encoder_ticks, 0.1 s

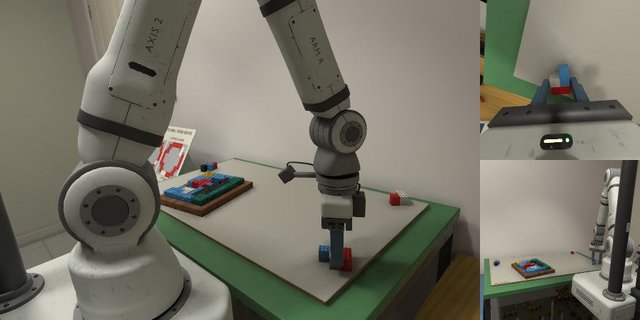R joints 24 19 138 0 23 36, 379 -142 36, 0 0 -100, 87 50 0, 43. Torso joints 553. Base. Camera -61 -403 363, 63 73 -27, 74 -67 -8
2322,2269,3614,2049,2306,2456,43,553,0,0,2048

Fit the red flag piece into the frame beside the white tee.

2320,2270,3613,2045,2308,2464,30,553,0,0,2048
